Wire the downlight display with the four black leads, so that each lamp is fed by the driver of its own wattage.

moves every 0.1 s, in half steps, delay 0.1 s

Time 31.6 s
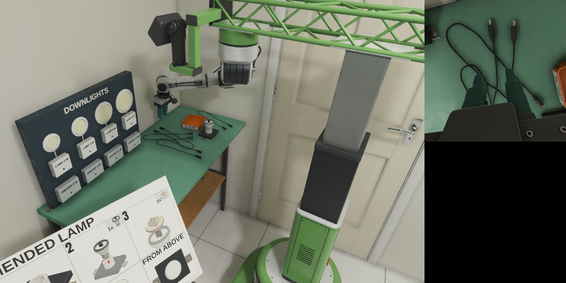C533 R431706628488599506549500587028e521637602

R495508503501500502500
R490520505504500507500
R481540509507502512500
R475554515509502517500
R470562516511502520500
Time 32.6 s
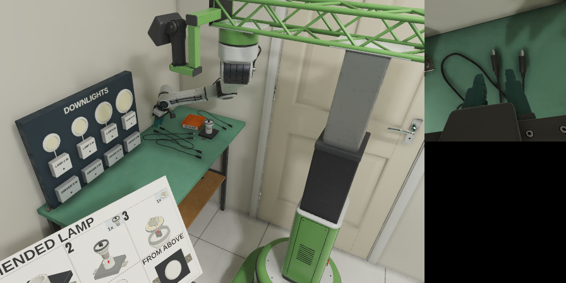C533 R423724633470594517551500586028e519648595

R500500500
hold
hold
R498508501500500500490
R495520503
R490532505
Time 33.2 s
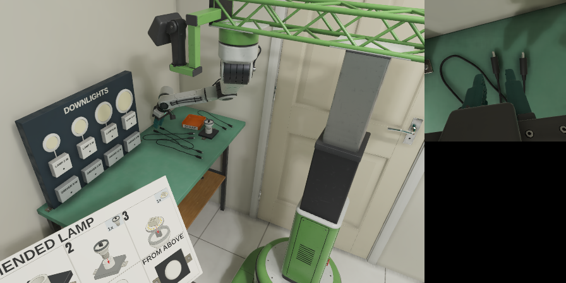C533 R422725633469593518551500586028e518649594

R488540507
R490536505
R493528504
R494516505
R495512503
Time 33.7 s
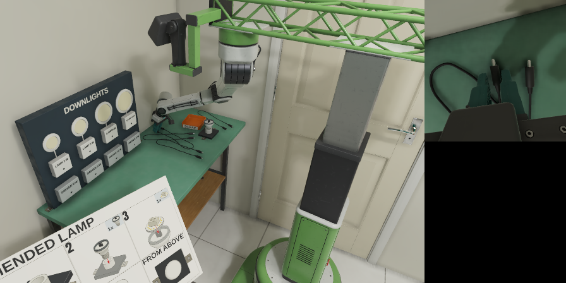C533 R420734634469594518550500586018e512651592

hold
hold
hold
R502498501500502500482
hold
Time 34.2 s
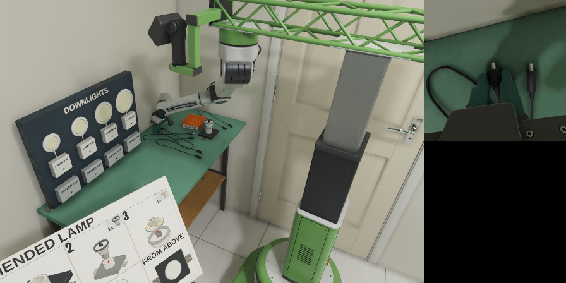C533 R419736635469594518551500586018e510652591

R500500500
hold
hold
hold
hold
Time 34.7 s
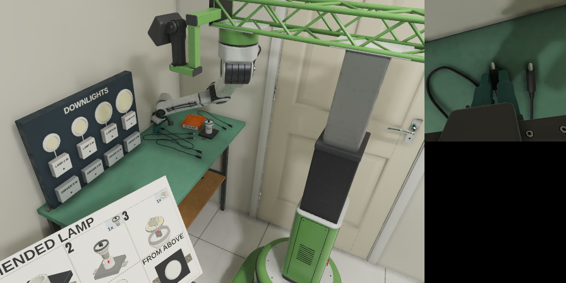C533 R419736635470594518551500586011e510652591

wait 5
R501490498
R501474498
R504446499e526480518
R509420497500498500500e538472526
R517400491e548466529
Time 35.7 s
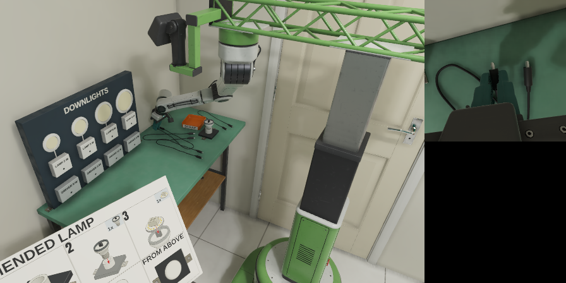C533 R420728634469593518551500586011e513650593

R523390486e553464526
R530388482e553462524
R535388481e554462522
R535388479e550458521
R536388477e544456521
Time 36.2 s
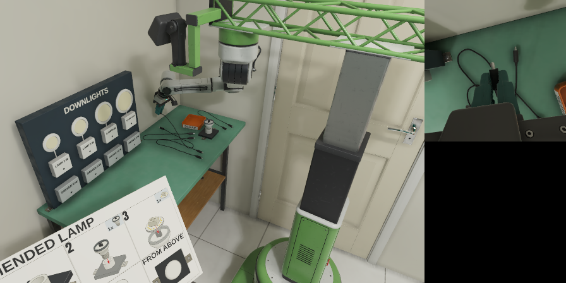C533 R427699630469593518551500586011e527641599

R534386477e540454520
R534388477e536452519
R532386476e530448517
R530386476500498500500e526446516
R528386475e522442517
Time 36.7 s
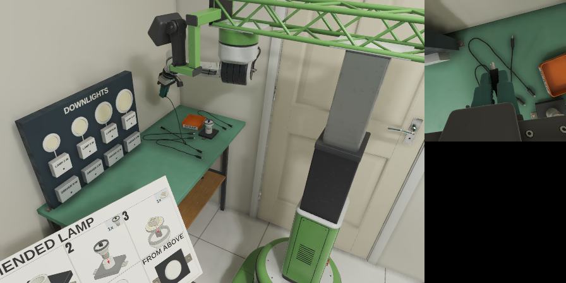C533 R436670624469593518550500586011e538629604

R528386475e520440516
R528384475e516438515
R527384473e512434514
R525386472498498499500e511432512
R525386472e512428510
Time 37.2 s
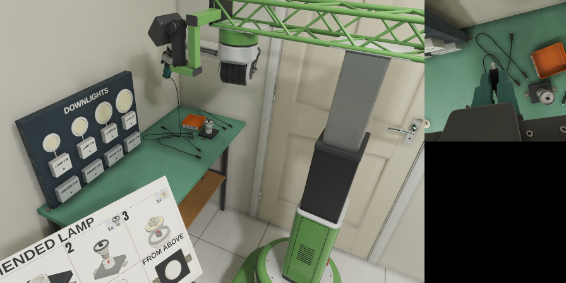C533 R443640617468593518550500587011e543614608

R524386469
R521386465499500502500
R511390455
R501398446e489406501
R481420432498498499500e482394499
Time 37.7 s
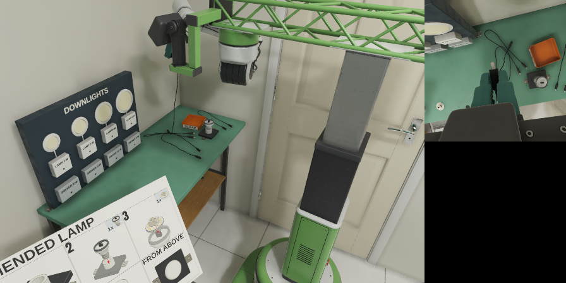C533 R448611607467593518549500587011e544596609

R464444416e461410499
R448474407e437440502
R439494403
R438508400
R438516400
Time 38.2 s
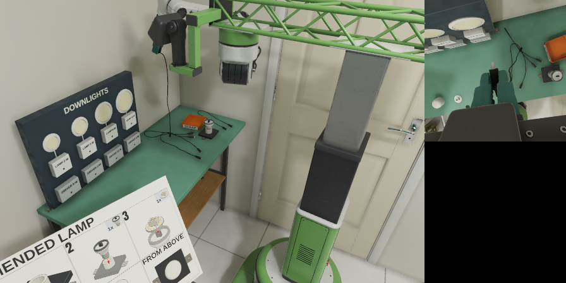C533 R436602585468593517549501587011e531575610

R437522402
R438526400e396478484
R440530401e396480477
R444532402500498500500e394486471
R443534404e392494464
